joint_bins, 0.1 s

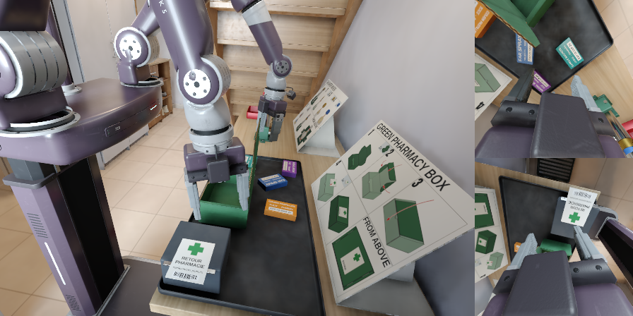R joints 3 20 23 115 -1 14 66, 412 -209 187, 13 -1 -99, -92 -38 -12, 76. L joints 8 40 17 89 3 38 -154, 478 237 159, -7 -4 -100, -59 81 0, 76. Torso joints 804. Base. Camera 478 -545 475, -11 87 -48, 99 16 6

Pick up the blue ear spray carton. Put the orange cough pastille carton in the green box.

126 134 126 120 127 131 104 206 127 131 127 125 128 129 129 206 128 128 128 128
